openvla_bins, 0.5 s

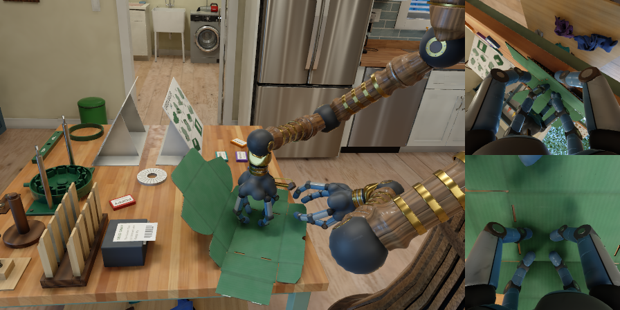R 76 208 1161, -3 87 49, -85 24 -47, 55, tips 0 -42 176, 35 -1 175, 0 33 174, -35 -1 175. L 240 178 1169, -81 22 55, 41 88 24, 72, tips 0 47 180, 44 0 179, 0 -45 179, -45 0 179. Base. Camera 748, 5 -88 -48

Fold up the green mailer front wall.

128 128 128 128 128 128 85 128 128 128 128 128 128 128 128 128 128 128 128 123 125 120 133 122 138 81 128 126 127 128 128 128 128 128 128 128 128 128 128 128 128
